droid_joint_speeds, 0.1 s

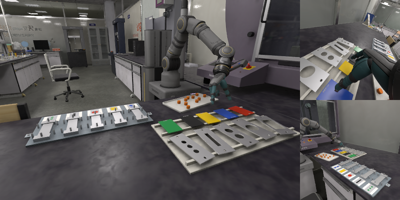R joints -4 24 2 101 122 -48 -41, 571 -52 893, 44 3 -90, 7 -100 0, 61, tips 13 -11 103, 13 89 104, 5 36 62. Torso joints 459. Base. Camera 1009 -529 1112, -87 34 -35, 37 93 -1

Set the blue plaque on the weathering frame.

[-0.26, 0.07, -0.05, -0.16, 0.33, -0.40, -0.16, 0.25, 0.000, 0.000, 0.000, 0.000, 0.000, 0.000, 0.000, 0.000, 0.000, -0.003, 0.000, 0.000, 0.00]
